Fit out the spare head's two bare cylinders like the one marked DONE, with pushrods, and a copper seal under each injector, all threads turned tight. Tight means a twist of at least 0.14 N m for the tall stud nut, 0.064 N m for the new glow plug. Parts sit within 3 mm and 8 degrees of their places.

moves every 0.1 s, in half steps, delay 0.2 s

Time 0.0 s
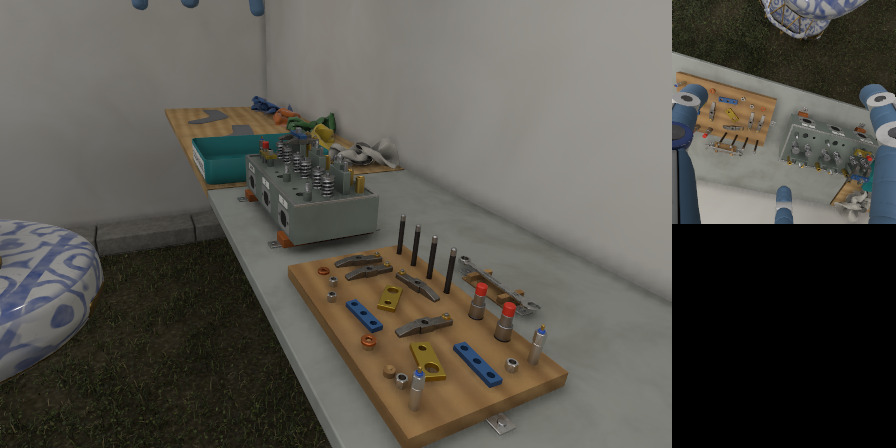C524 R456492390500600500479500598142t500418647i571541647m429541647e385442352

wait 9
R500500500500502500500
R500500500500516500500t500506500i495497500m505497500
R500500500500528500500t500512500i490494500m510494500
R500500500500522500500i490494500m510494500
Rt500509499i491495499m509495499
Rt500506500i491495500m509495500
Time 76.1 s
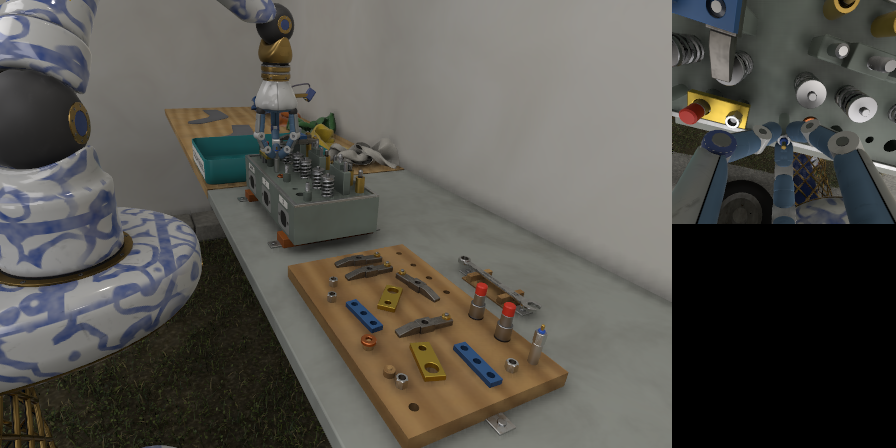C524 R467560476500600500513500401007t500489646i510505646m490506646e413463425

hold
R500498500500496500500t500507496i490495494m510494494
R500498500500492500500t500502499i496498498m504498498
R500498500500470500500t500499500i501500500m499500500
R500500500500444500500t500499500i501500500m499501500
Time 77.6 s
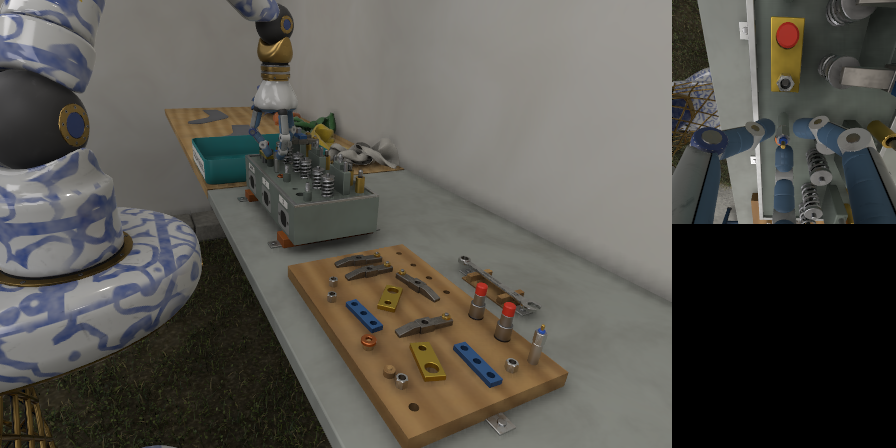C524 R468559476500600501600500506021t500482646i516509646m484510647e423459419

R500498500500386500500
R500498500500386500500
R500500500500386500500
R500500500500388500500
R500500500500388500500
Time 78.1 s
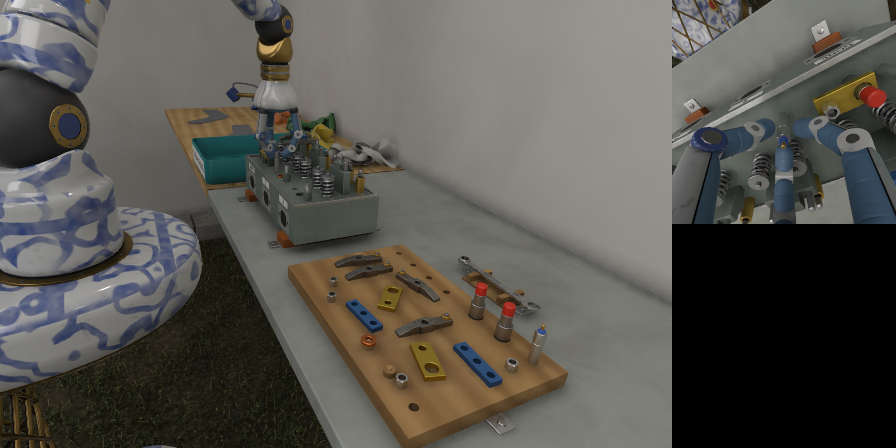C524 R467559476500600501545499589021t500482646i516509647m484510647e429457415

R500498500500386500500e516500492
R500500500500386500500
R500500500500386500500
R500500500500386500500
R499500498500386500500
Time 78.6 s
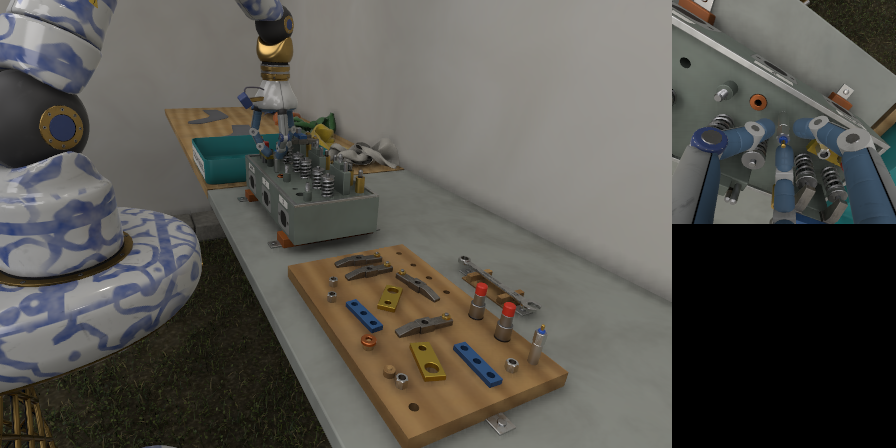C524 R467559476500600501446500584021t500482646i516509647m484510647e434457413

R499500498500388500500
R502498499500388500500
R500498500502386499500e516500492
R500500500502394499500
R500500500500432500500
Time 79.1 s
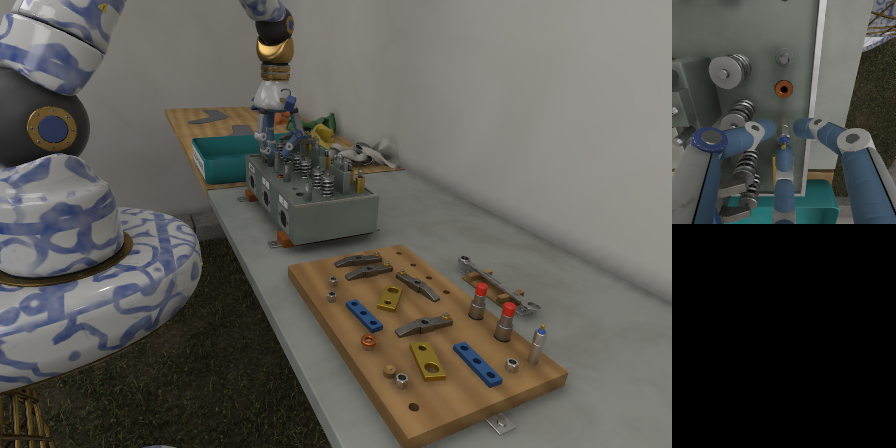C524 R468559476500600500400500497021t500482646i516509647m484510647e440457410

hold
R500500500500496500500
hold
Rt500502500i498498500m503498500
R500498500500502500500t500504500i496497500m505497500
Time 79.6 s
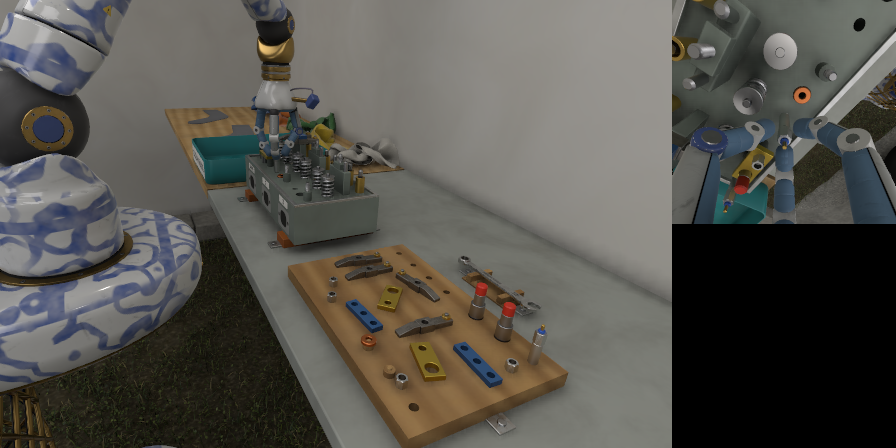C524 R468559476500600500414500448021t500482646i516509647m484510647e442458409

Ri496497500
R500500500500504500500t500504501i495498500m505497500
R500500500500510500500t500504501i495498500m505497500
R500500500500528500500t500505500i495498500m503498500
R500500500500552500500t500502499i498499499m502498499
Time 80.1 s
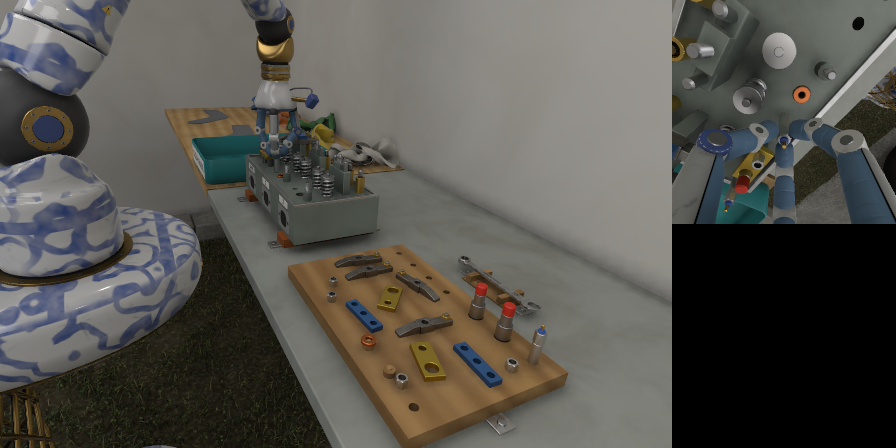C524 R468559476500600500414500450012t500486646i512507647m488507647e442458409

R500500500500580500500t500505497i493496496m507495495
R500500500500600500500t500509495i488493492m512492492
R500500500500610500500t500511494i485492490m516490490
R500500500500614500500m515491491
R500498500500614500500i486493491
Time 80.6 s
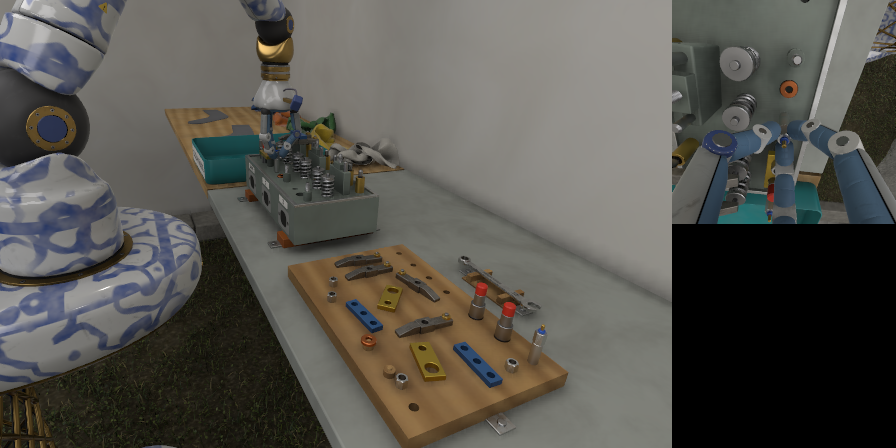C524 R468559476500600501400500503008t500488647i511506647m490506647e439457410

R500498500500614500500e475500513
R500498500499614503500
R500498500499614503500
R500500500500614500500
R500498500499614498500
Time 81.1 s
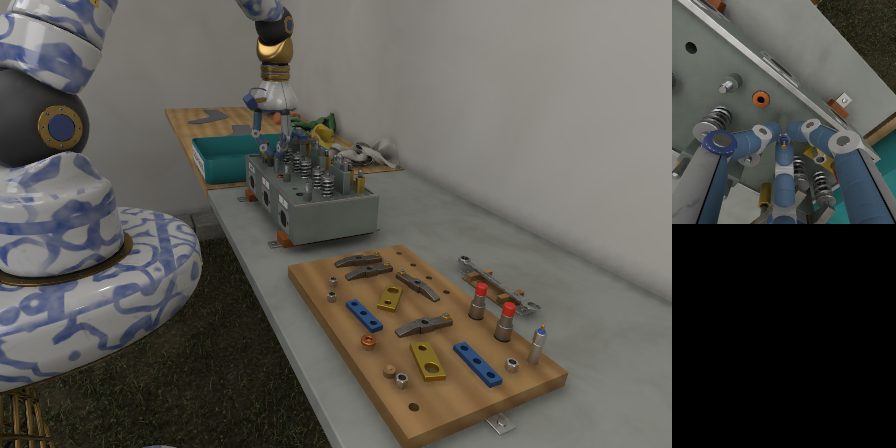C524 R467560476500600501452499588007t500488646i510505646m491506647e434457413

R500498500500614500500
R500498500500614500500e475504513
R500498500500614500500
R500498500500614500500
R500500500500614500500
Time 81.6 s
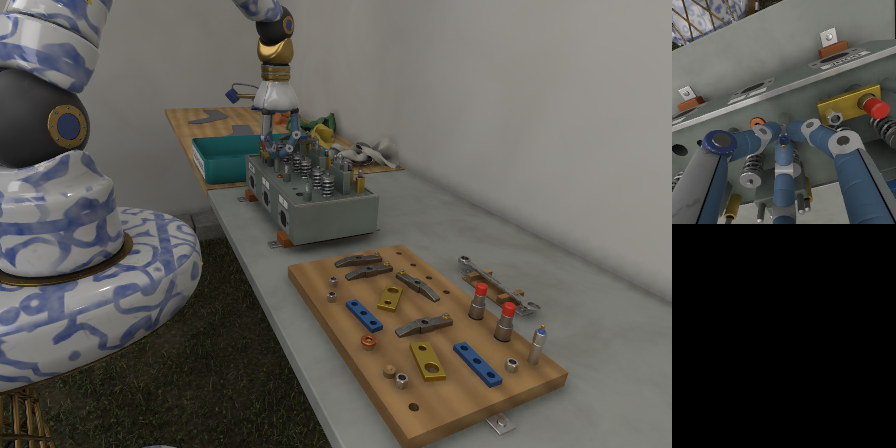C524 R468560476500600500551500586007t500488646i510505646m491506647e428458416

R500500500500614500500
R500498500500614500500
R500498500500612500500e473508517
R500500500500612500500
R500500500500612500500i486494492
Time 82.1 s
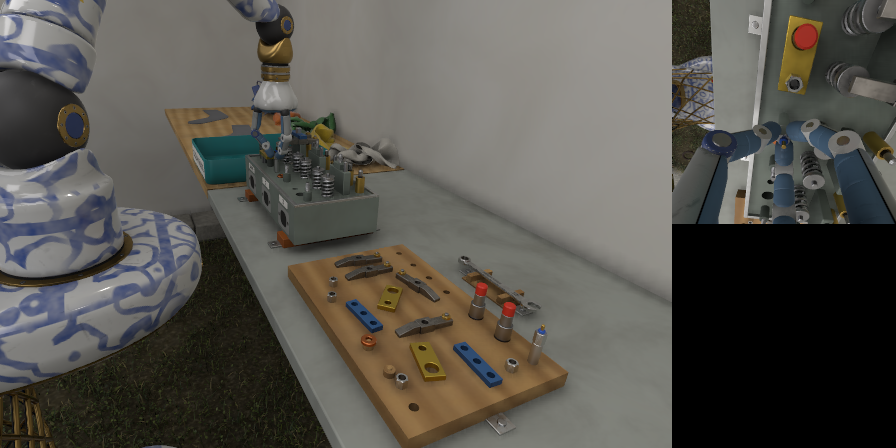C524 R467560476500600500600500499007t500488646i510505646m491506647e423459419

R500498500500614500500
R500498500500614500500
R500498500500614500500
R500498500500606500500e471516522
R501498502500568500500
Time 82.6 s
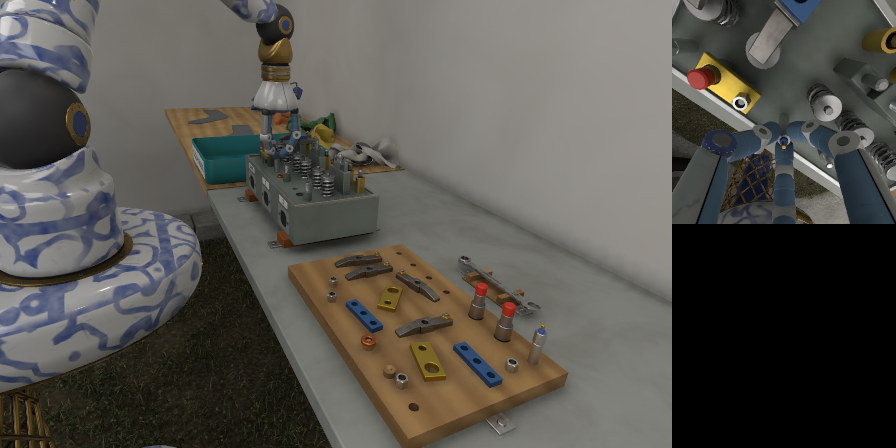C524 R467560476500600500551500414007t500488646i510506646m490506647e416462423

hold
hold
hold
R500498500t500505498i493496497m508495496
R500498500500492500500t500499500i499500500m501500500
R500498500500470500500i501500500m499500500
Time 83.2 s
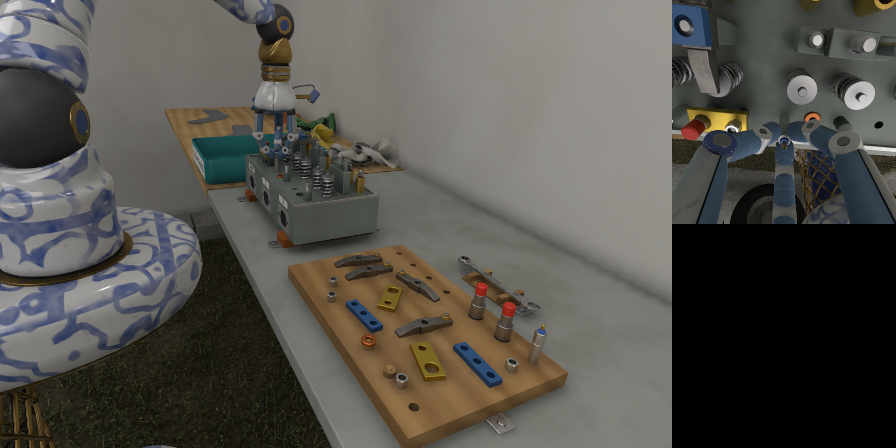C524 R467560476500600500502500400007t500489646i510506646m490506647e412464426

R500500500500444500500t500498500i501501500m499501500
R500500500500416500500i502501499m498501499
R502500499500396500500t500497499i502501499m498502499
R502500499500388500500t500495500i505502499m495503499
R500500500502386499500t500496500i504502500m495503499
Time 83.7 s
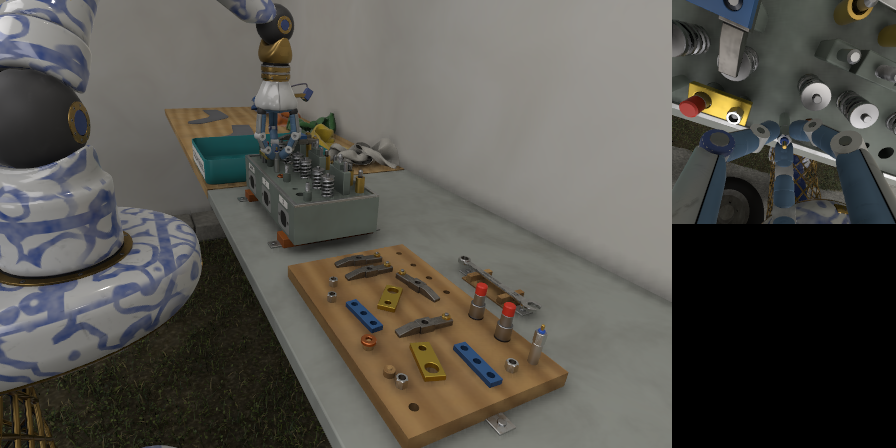C524 R467560476500600500539500408012t500486647i512508647m488507647e415462424

R500498500502386499500m497501500
R499498498500388500500
R500500500500386500500
R500500500500386500500e520496490
R499500498500386500500
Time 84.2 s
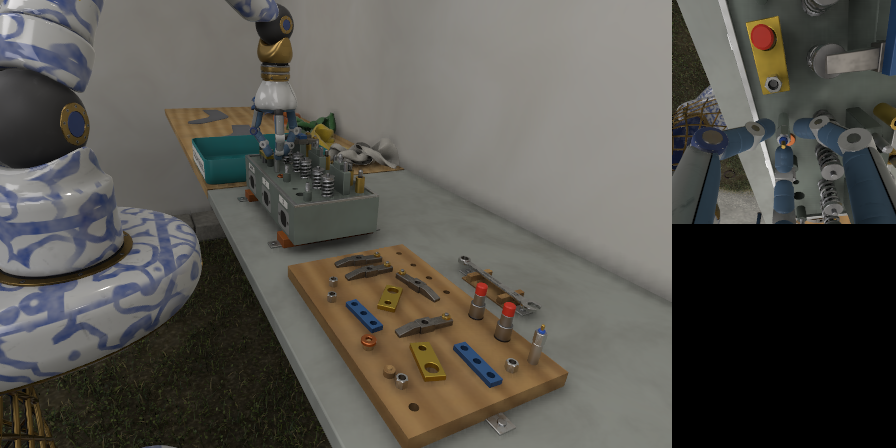C524 R467560476500600500599500486021t500482646i516510646m483510646e422459420

R500498500500386500500
R502498499500388500500
R502500499500388500500
R500500500500386500500
R500500500500386500500
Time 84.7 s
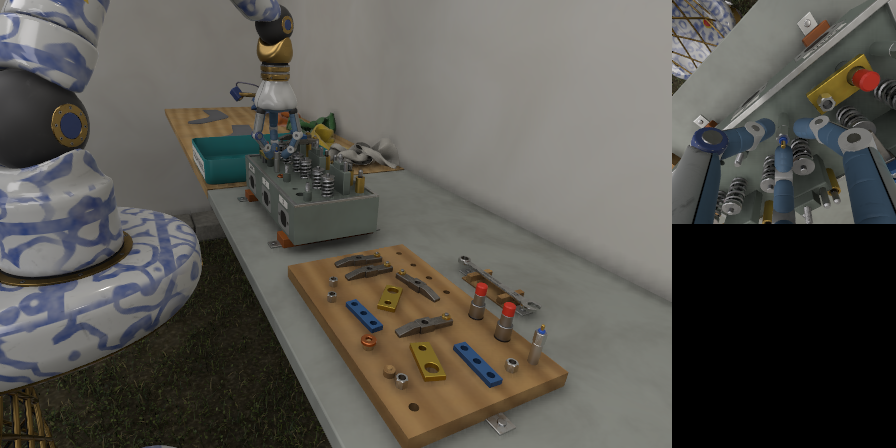C524 R467560476500600500563500578021t500482646i516510646m483509647e427458416

R500500500500388500500
R500500500500386500500e516500492
R500498500500386500500
R499498498500386500500
R499500498500388500500
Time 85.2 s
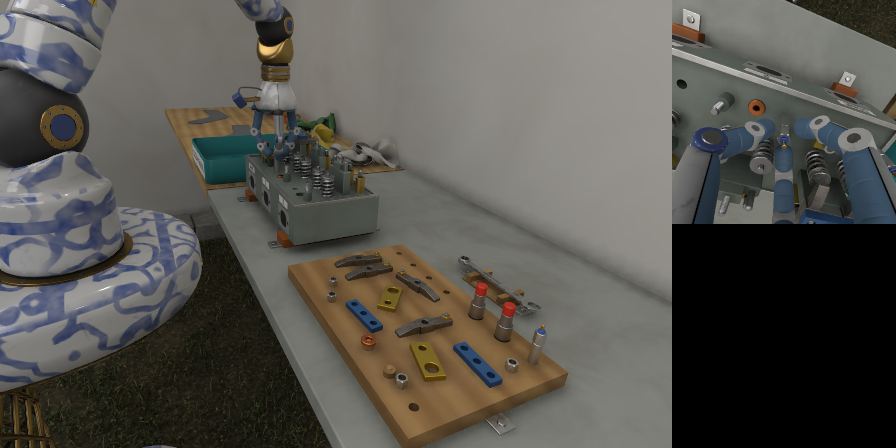C524 R468560476500600501465500594021t500482646i516510646m483509647e433457413

R500500500500386500500
R500500500500386500500
R500500500500388500500
R500500500500386500500e516502492
R500498500500394500500
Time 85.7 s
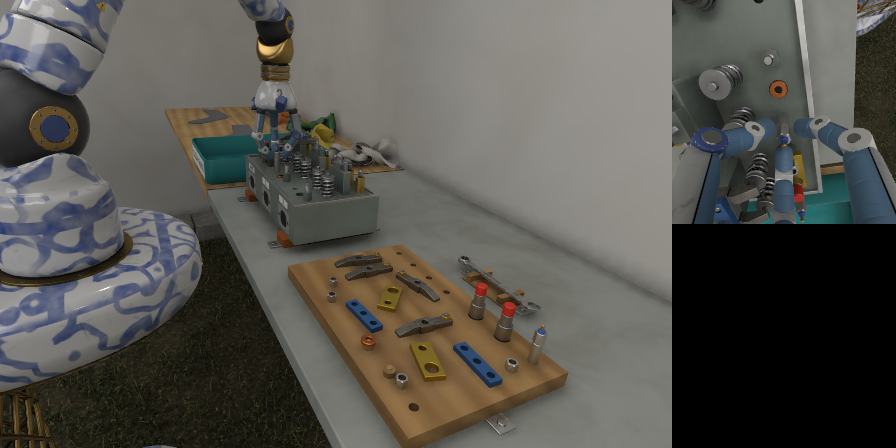C524 R468560476500600500401500517021t500482646i516510646m483509647e439457410

R500498500500432500500
hold
hold
hold
Rt500505500i496498500m504498500
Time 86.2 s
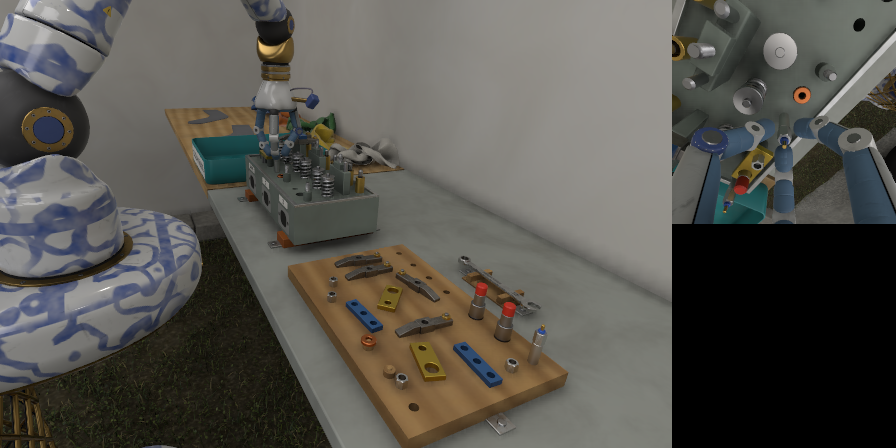C524 R468559476500600500415500448021t500482646i516510646m483509647e442458409

R500500500
R500500500500504500500i496498500m505498500
R500500500500510500500t500505500i496497500m505497500
R500500500500528500500t500505500i496497500m504497500
R499500498500550500500t500502500i496497500m505497500
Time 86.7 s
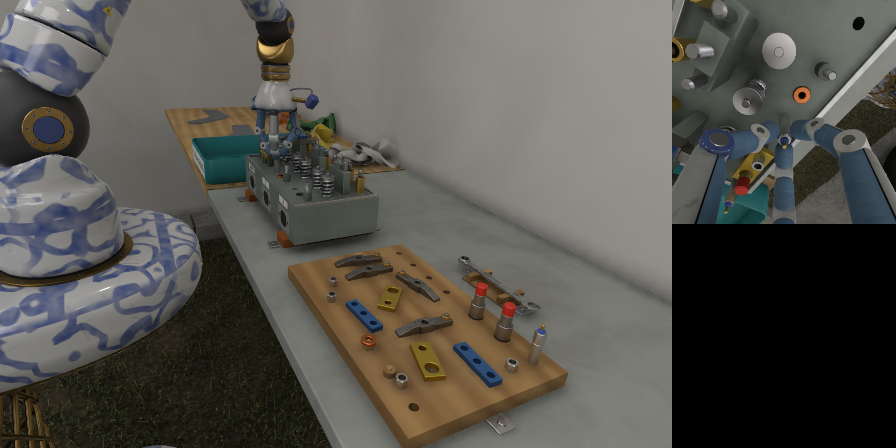C524 R468560476500600500413500450013t500487646i513508646m487507647e442458409

R499500498500578500500t500504498i495497497m506496497
R500502500500600500500t500512493i485492491m515491490
R500502500500608500500t500520488i477488483m524486482
R500500500500610500500t500521487i475486481m526485480
R500498500500610500500m525485480
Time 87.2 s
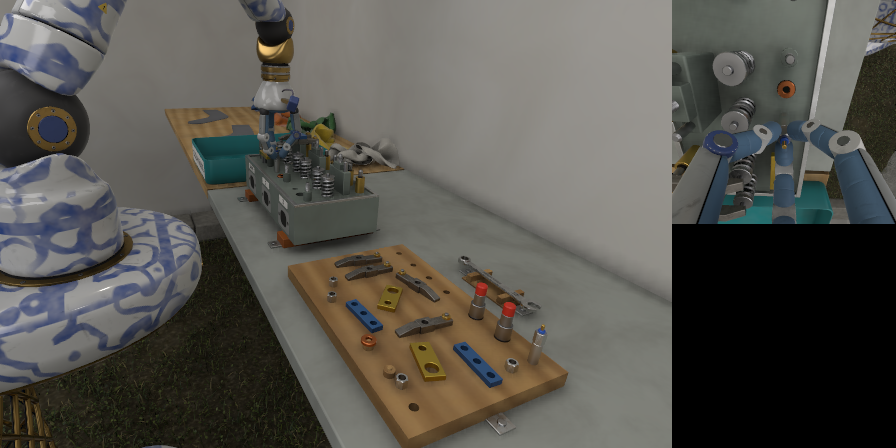C524 R468560476500600500401500512007t500489646i511506646m490506647e439458410

R500498500500612500500
R498498501500612500500m524485481e473500514
R500498500500610500500
R500498500500610500500
R500498500500610500500
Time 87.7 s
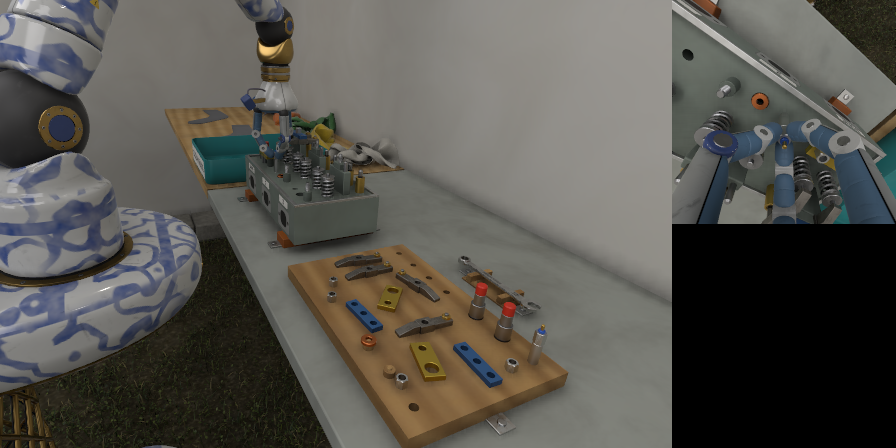C524 R468560476500600500457500590006t500489646i510505646m491505646e434457413

R500498500500610500500
R500498500501610502500
R500498500501612502500
R500498500500612500500
R500498500500610500500e473506517
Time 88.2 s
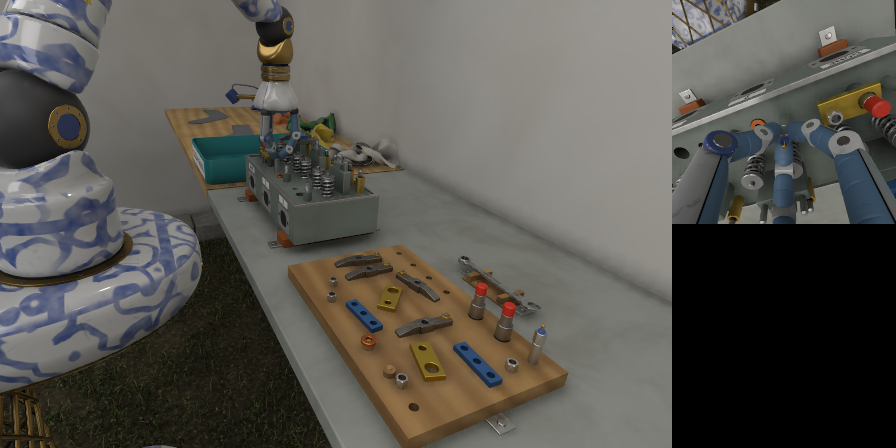C524 R467560476500600501553500585006t500489646i510505646m491505646e429458415

R500498500500610500500
R501498502500610500500
R501498502500604500500
R500498500500566500500
hold
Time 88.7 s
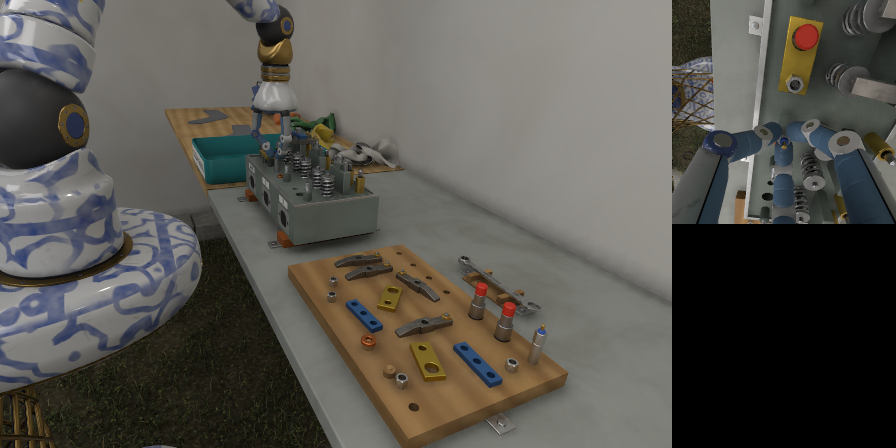C524 R467560476500600500600500500006t500489646i510505646m490505646e423459419

R500498500500504500500
hold
hold
R501498502500522500500
R501498502500546500500
R500498500500556500500
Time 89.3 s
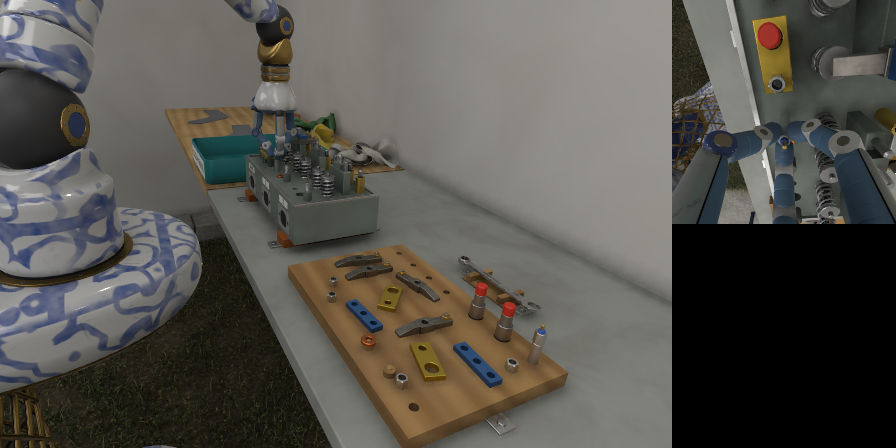C524 R467560476500600500598500480006t500489646i510505646m491506646e421460420

R500498500500552500500
R501498502500534500500i475489482m523483481
hold
hold
R500500500i474490482m522481481
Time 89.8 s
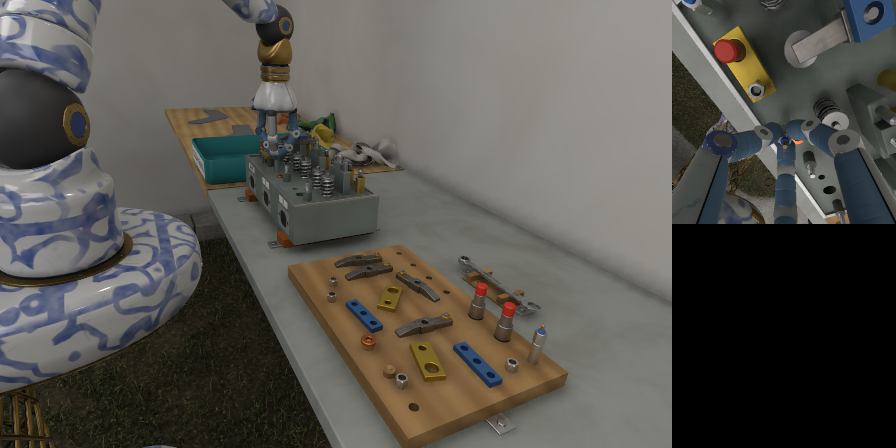C524 R467560476500600500583500444006t500490646i511504646m492507646e419460422

hold
hold
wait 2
Ri473490482m521480481
hold
hold
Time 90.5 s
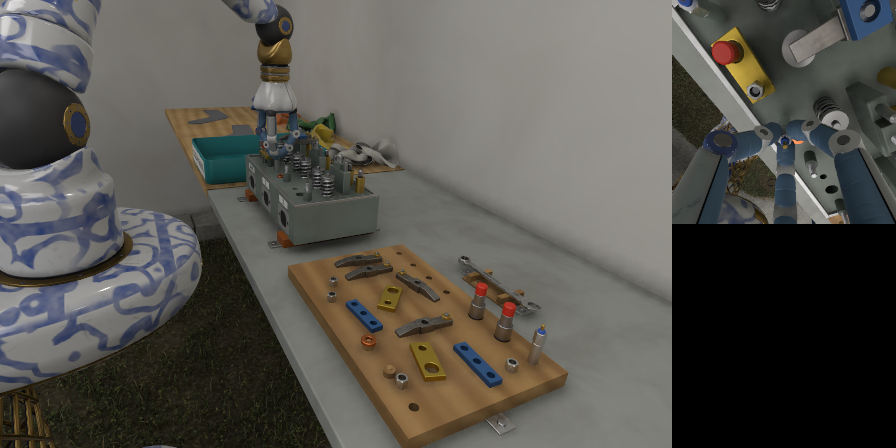C524 R467560476500600500582500443006t500490646i511504646m492507646e419460422

Rt501519489i475489483m521482482
Rt500509495i487495493m510490493
R501498502t500499500i499500500m500500501
R501496502i501501500m499500500
R501492502t500499500i501501500m499501500
R502470499t500499500i502501500m499500499
R504446495t500497500i503501500m498501499
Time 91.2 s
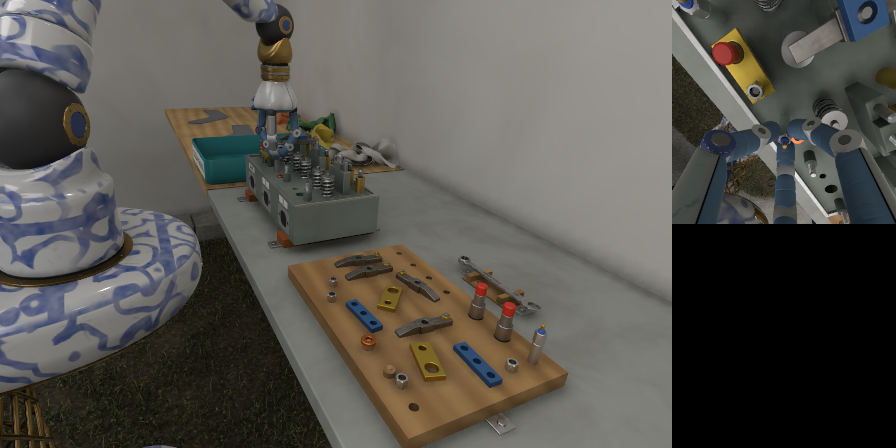C524 R467560476500600500582500443010t500487647i513505647m489508648e419460422

R515426481t500492500i505504500m493503499
R531424464t500493500m493503500
R550450440i503504500
R561482423m497500500
R567504416
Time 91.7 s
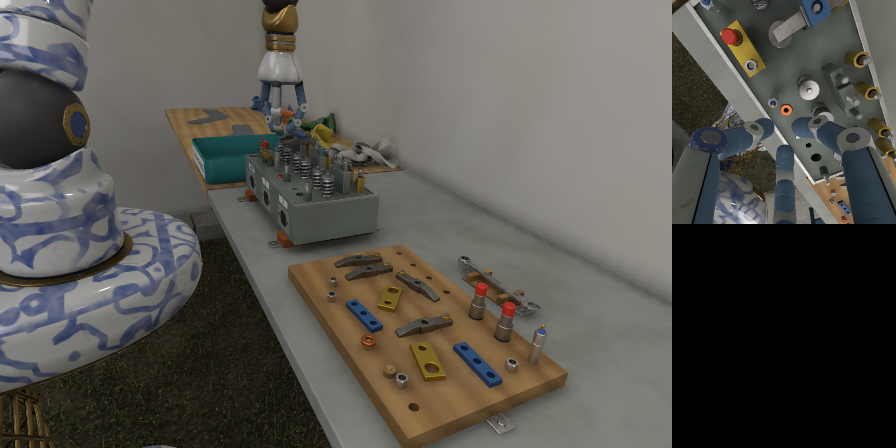C524 R472544471500600501582500443023t500480647i517509646m484511646e419456415

R568514415
R571518416
R569516417
R568516415
R568516415e532506497
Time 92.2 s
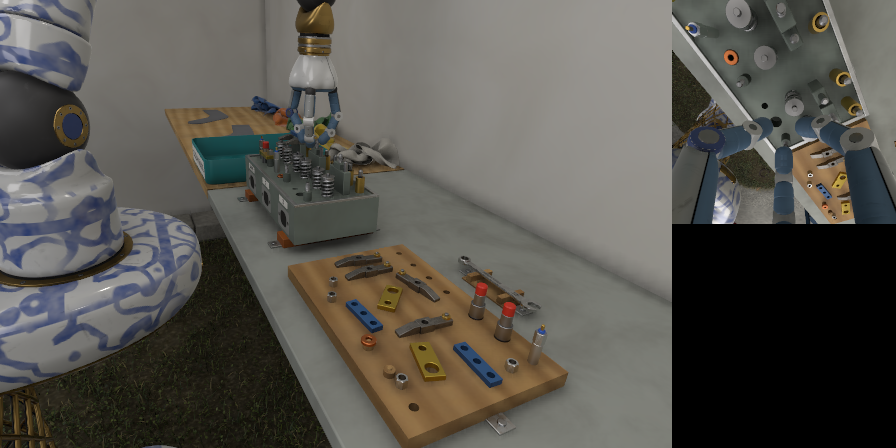C524 R490546448499600501582501443025t500480646i518510646m482510646e426453407

R568518415
R569518417499502498500
R569518417
R568516415
R568516415
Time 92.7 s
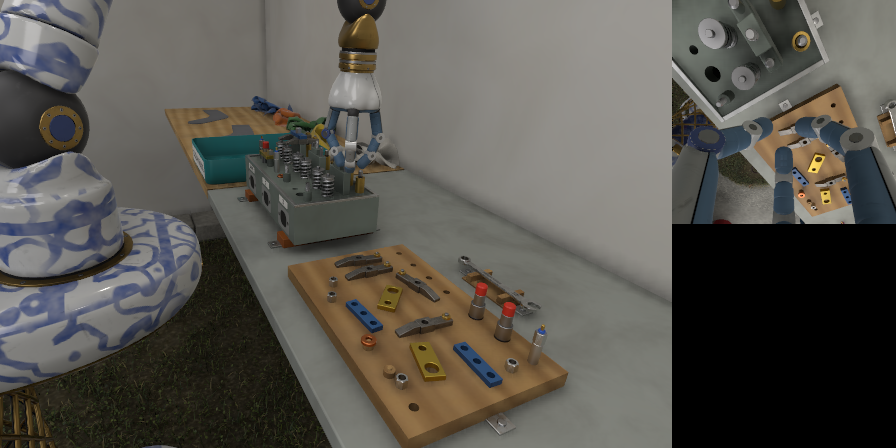C524 R508551426500600501582501443025t500480646i518510646m482510646e436454406

R569516417
R569518417
R568518415
R568518415
R568518415
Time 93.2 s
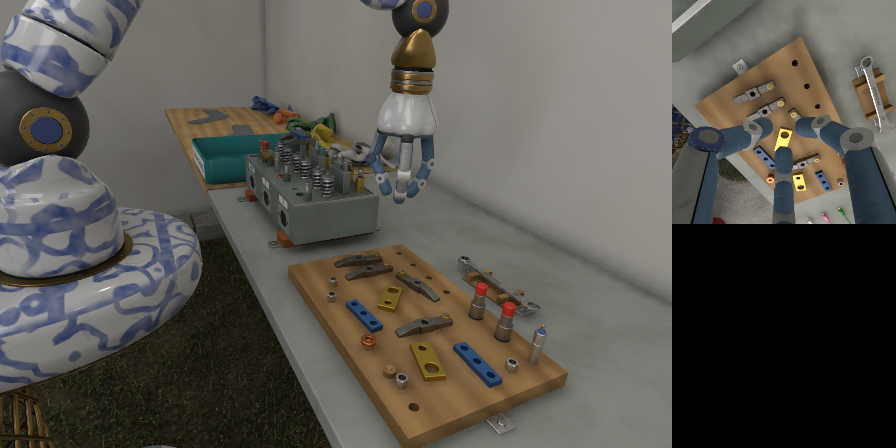C524 R527556404499600500582501442025t500479646i518510646m482510646e451459403

R569518417e565542477
R568522417e566546475
R564536424
R554548431
R535552455
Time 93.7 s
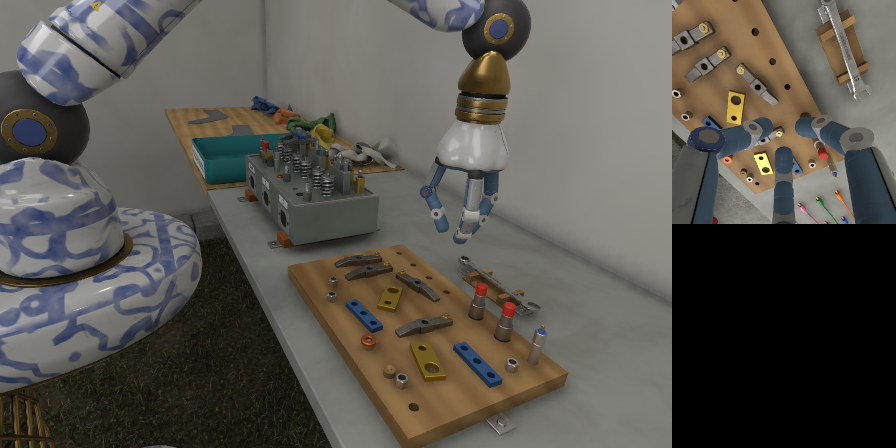C524 R545561382499600500582501443025t500480646i518510646m482510646e468470397

R516546478
R504528495
hold
R500500500
hold
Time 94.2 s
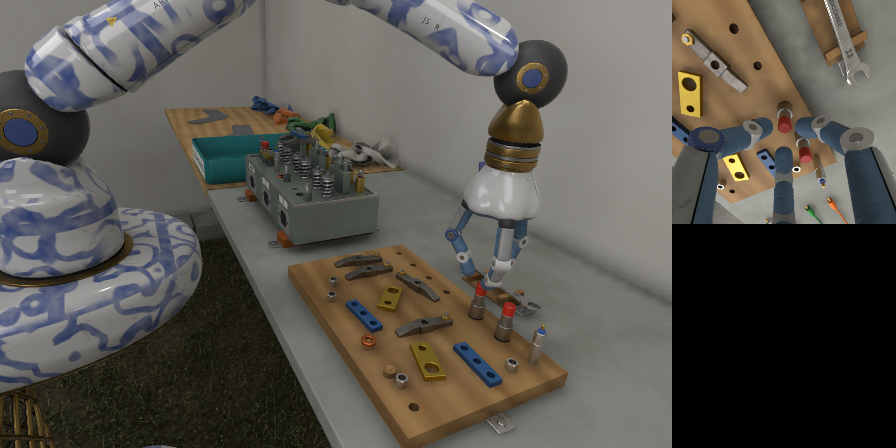C524 R552572373500600500582500443025t500480646i518510646m482510646e479479392

R500502500
R500510500
R500520500
R500522500
R500518500
R500510500
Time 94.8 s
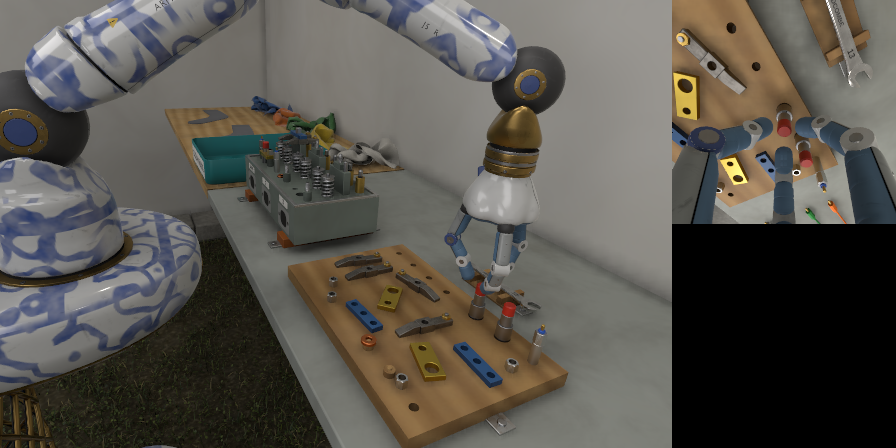C524 R552574373500600500582500443025t500480646i518510646m482510646e479480392

R500506500
hold
hold
hold
Rt500505500i496498500m504498500
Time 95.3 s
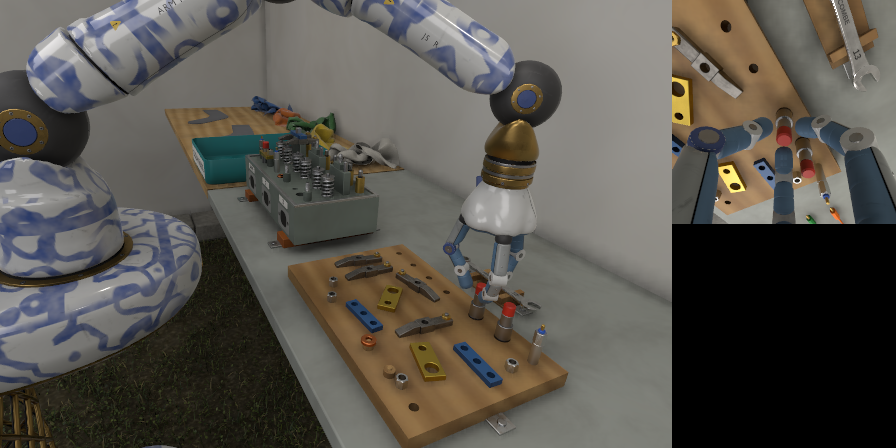C524 R552577373500600500582500443025t500480646i518510646m482510646e480481392

hold
Rt500505500i496498500
Rt500505500i496497500m504498500
Rt500505500i496497500m504498500
Rt500505500i496497500m504498500
Rt500501500i499499500m501500500
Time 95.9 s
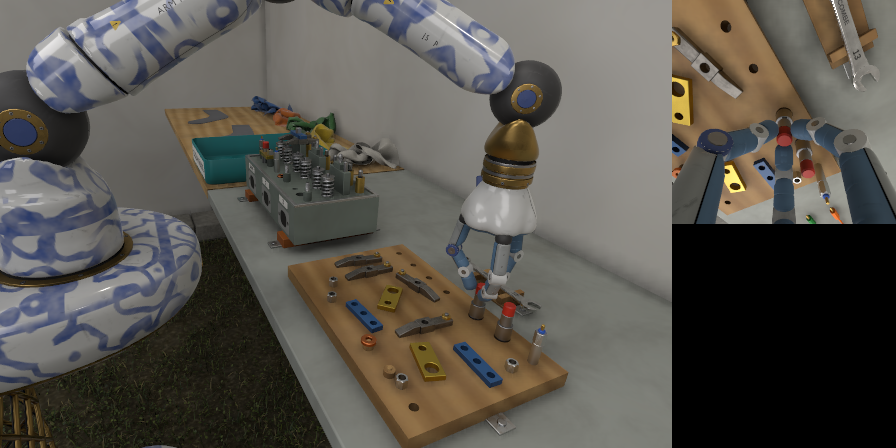C524 R552577373500600500582500443014t500486647i513508647m486508646e480481392

Rt500505497i493496496m507496496
Rt500509494i487493491m513492492
Rt500513493i483491489m516490490
hold
Rt500511494i485492491
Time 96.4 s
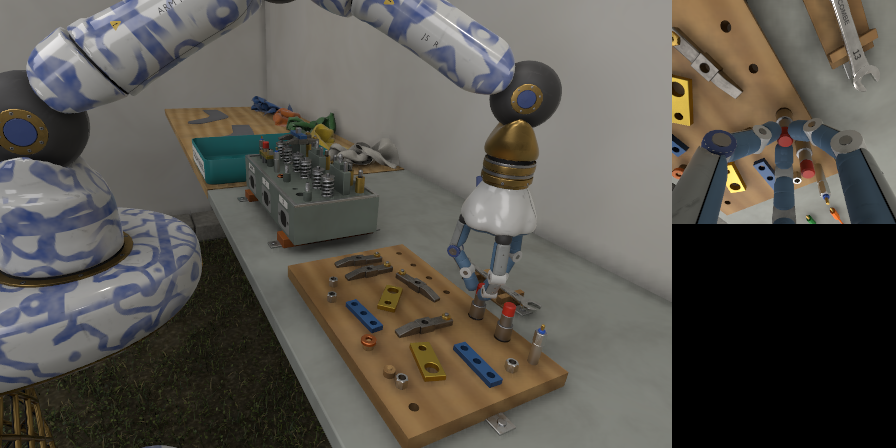C524 R552577373500600500582500443010t500488646i511506646m488507646e480481392

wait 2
R500470500
R497438504
R484416517
R471412535
R453426556
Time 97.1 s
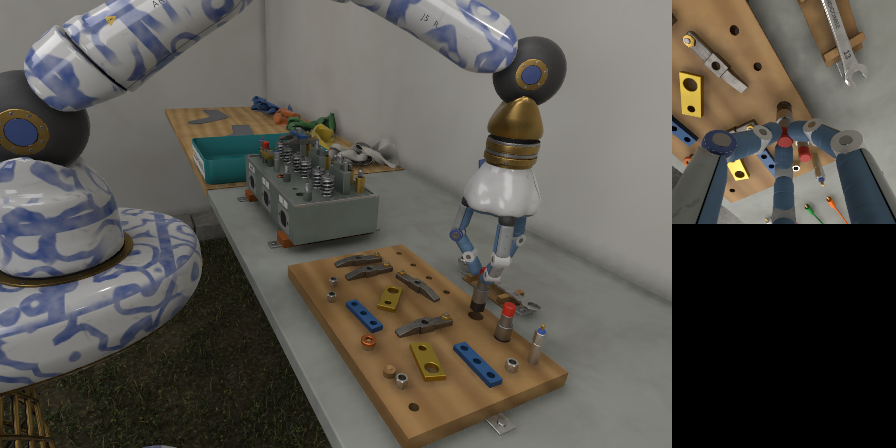C524 R551569374500600500582500443009t500489646i511506646m488507646e478478392

R439446573
R432462581e432456538
R429470584
R429474584
R428474583
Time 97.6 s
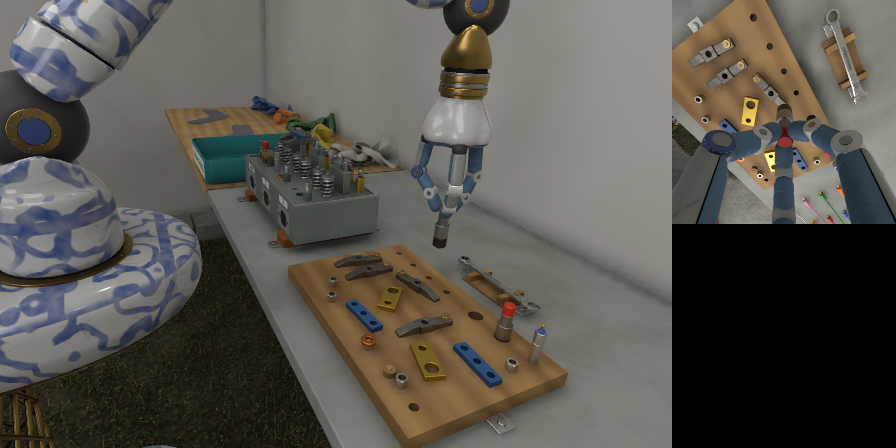C524 R537553391501600500582500443009t500489646i511506646m488507646e462464398

R429474584
R429474584
R429474584
R429474584
R429476584499502503500
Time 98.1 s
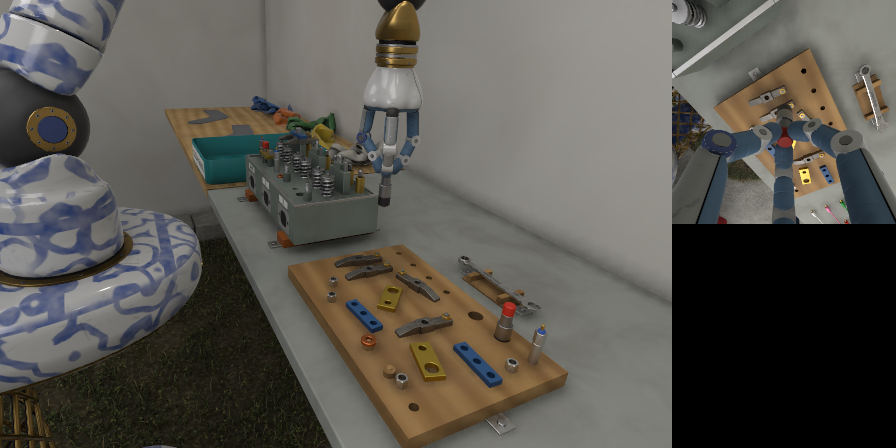C524 R518546413501600500582499442009t500489646i511506646m488507646e444455402

R431474583i484493491m516491490
R431474583
R429474584
R428474583e463496508
R431474583
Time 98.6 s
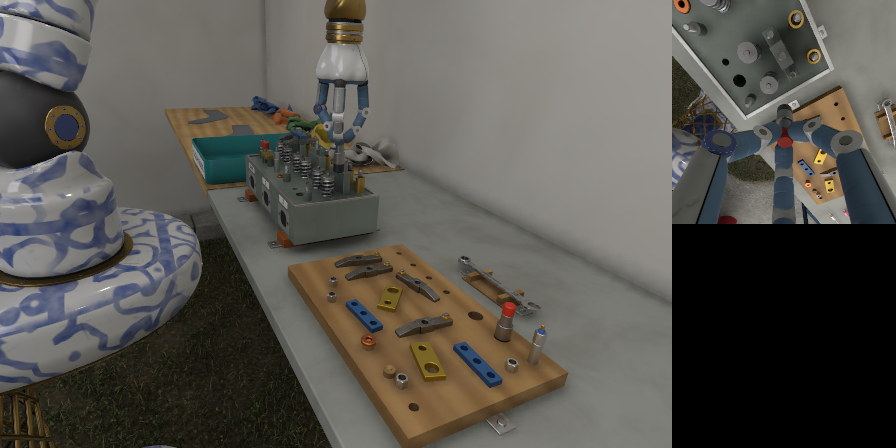C524 R499540435500600499581499442009t500489646i511506646m488507646e431451402

R431476583
R431480583
R431496583
R435518579
R453556556
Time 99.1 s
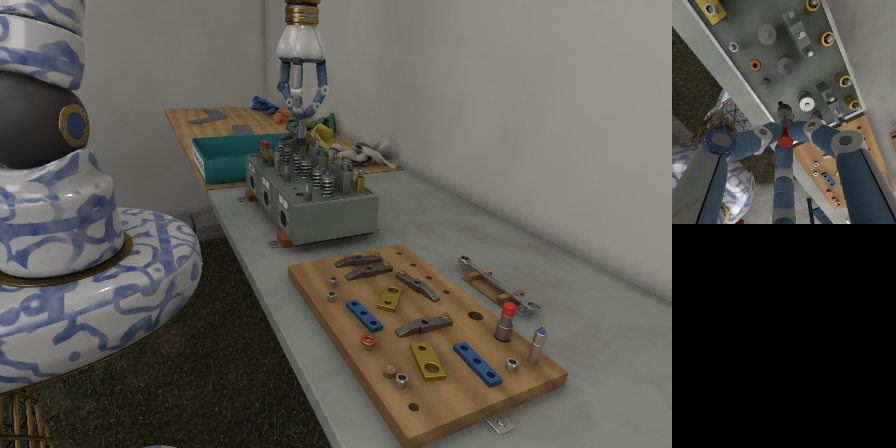C524 R480534458500600499581500442009t500489646i511506646m488507646e422451404

R473582534
R487578514
R496558502
R499530498
R502510499
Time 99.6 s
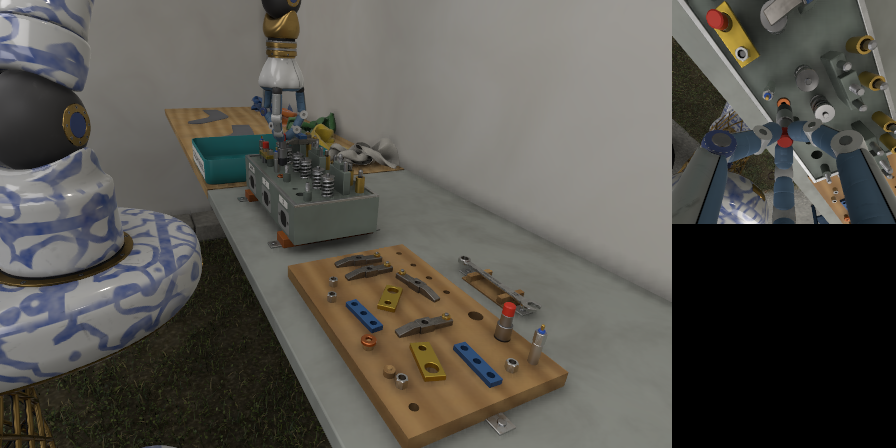C524 R471550469500600499581500442009t500489646i511506646m488507646e420455414

hold
hold
R497504499497500499500
R496510500494500497500
R497512499
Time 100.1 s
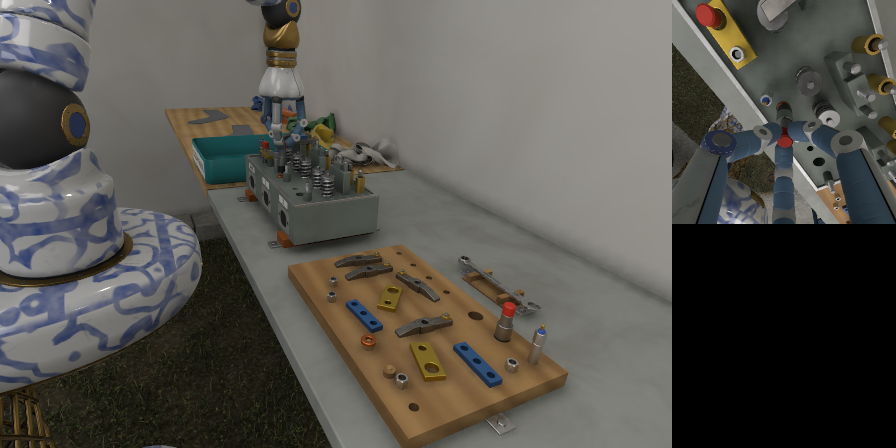C524 R471553469500600500581500442009t500489646i511506646m488507646e421456415

R500512500
R500510500
R500512500
R500514500
R500514500
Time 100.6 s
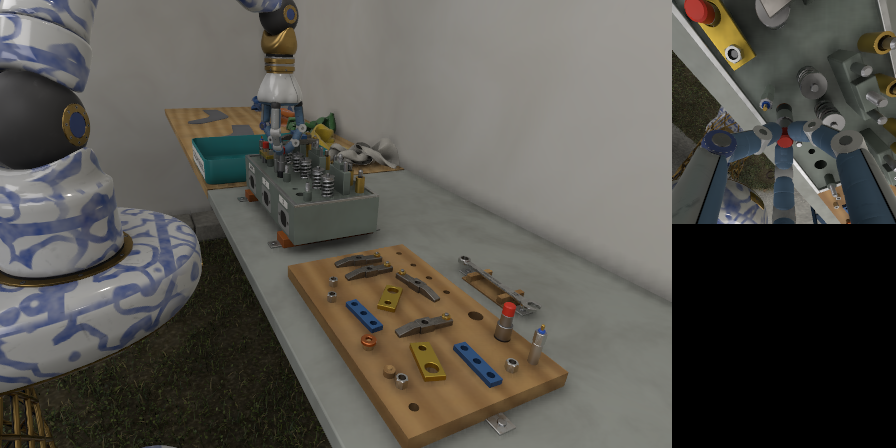C524 R471556469501600497581497442009t500489646i511506646m488507646e420457417

R500514500
R500512500e496506509
R500508500
R500506500
hold
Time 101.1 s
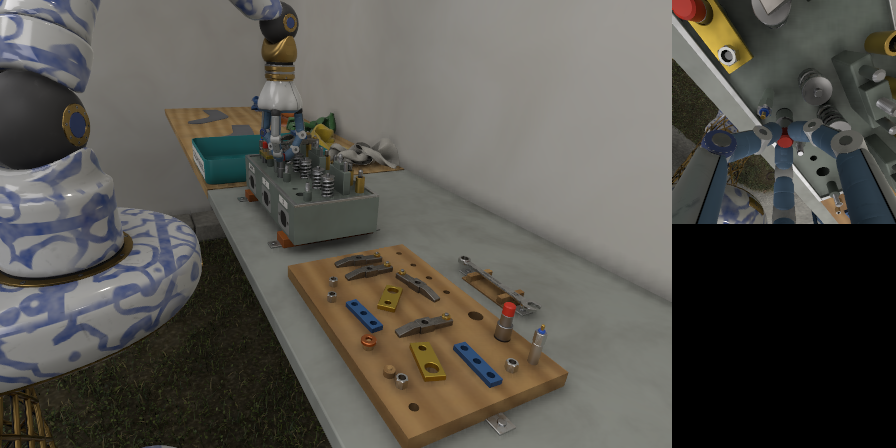C524 R471559469501600497581497442009t500489646i511506646m488507646e420458419

hold
Rt500510495i484494491m517492490
hold
R500500500
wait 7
Rt500509495i485494492m516492490
Rt500504498i493497497m508496496
R500502500t500499500i500500501m500500501
R500500500i501501500m499500500
R500496500t500499500i501501500m499501500
R501474497t500498500i501501499m499501499
R503452492t500497500i502502499m498502499
R513448464500504500500t500493500i505503500m495503500
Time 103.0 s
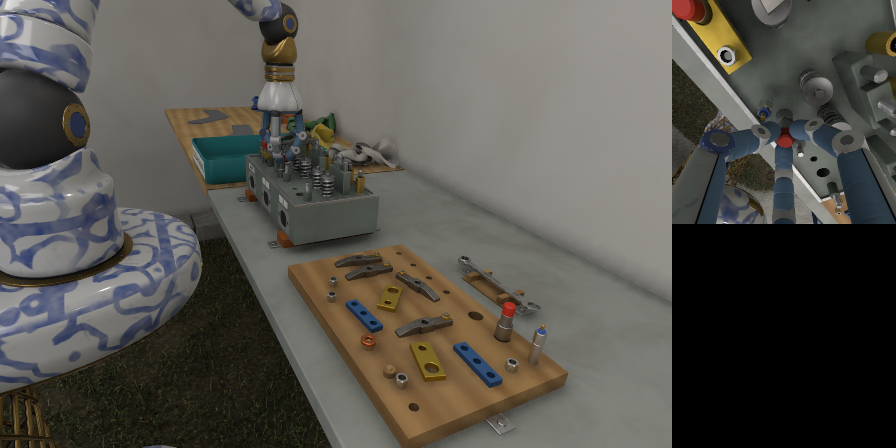C524 R471559469501600497581497442013t500487646i513507647m486508647e420459419

R524458433500510500500t500493500m496502500
R531482412500514500500t500495501m497501501
R533504404500516500500
R534518401500516500500i501500500
R536520400500516500500t500499500
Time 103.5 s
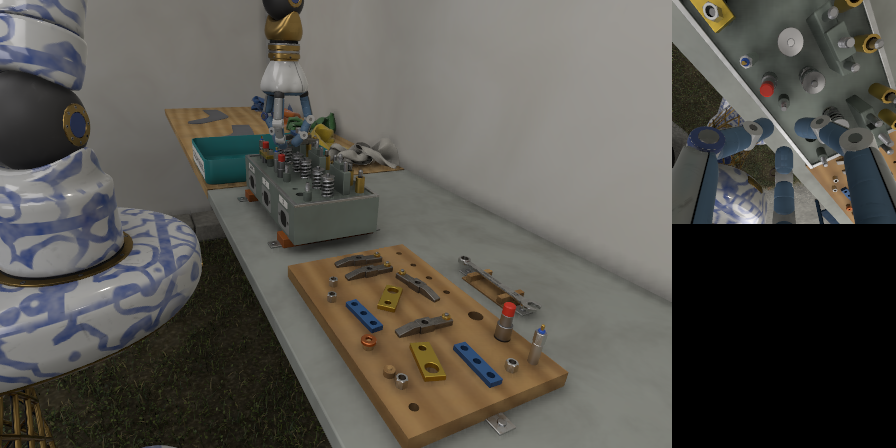C524 R475549456501600498578498437025t500480646i517510646m482510646e420452408

R534520401500516500500
R535522403500514500500
R535522403500514500500
R535520403500516500500
R535520403500516500500
